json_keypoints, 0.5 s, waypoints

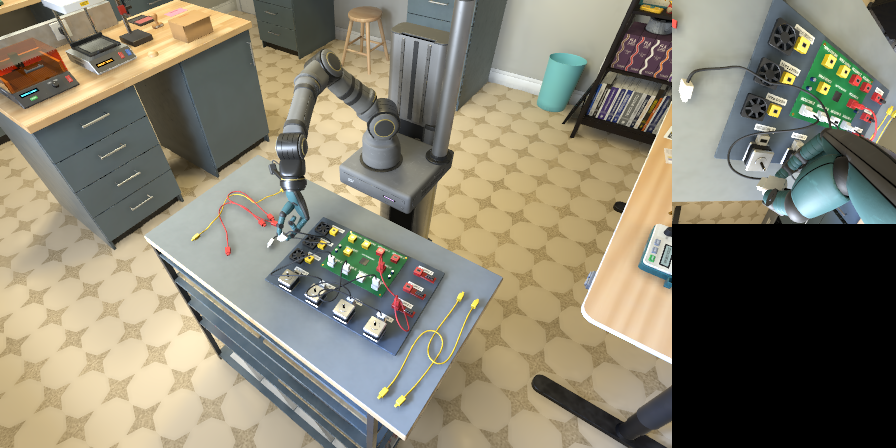R 591 61 1004, 85 -5 -53, -40 60 -69, 5, tips 13 29 104, 12 55 106, 5 38 53. Base. Camera 1014 614 1758, -51 -45 -73, -62 78 -5
{"arm": {"points": [489.7, 67.0, 1067.0, 596.4, 53.8, 1012.3, 586.5, 68.9, 995.0], "thumb": [13.1, 29.0, 104.2], "index": [12.5, 54.9, 105.7], "middle": [5.4, 38.3, 52.9]}, "base": [0.0, 0.0, 0.000]}

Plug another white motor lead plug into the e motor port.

{"arm": {"points": [499.1, 78.4, 1067.9, 597.2, 67.0, 999.0, 591.5, 84.4, 990.9], "thumb": [13.9, 36.9, 101.3], "index": [13.7, 45.7, 103.2], "middle": [5.4, 38.3, 53.1]}, "base": [0.1, 0.0, 0.000]}
